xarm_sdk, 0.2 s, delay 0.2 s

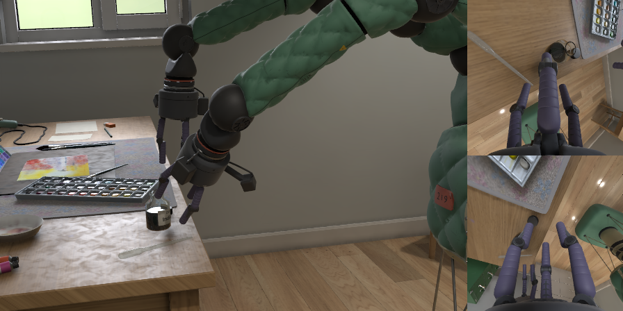R 735 -171 109, 9 0 -100, -61 -79 -5, 44. L 753 12 71, 34 -52 -78, 14 -80 59, 64. Camera 856 1099 420, -18 -95 -24, -98 20 -3
right.set_servo_cartesian([734.7, -171.3, 109.2, -177.0, -4.2, -38.2])
right.set_gripper_position(370)
left.set_servo_cartesian([752.8, 11.9, 70.9, 143.0, -11.5, 18.5])
left.set_gripper_position(533)

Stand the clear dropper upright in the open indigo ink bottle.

right.set_servo_cartesian([682.4, -242.8, 134.4, -177.1, -3.9, -38.2])
left.set_servo_cartesian([762.4, 24.9, 66.7, 172.1, -21.9, -10.3])
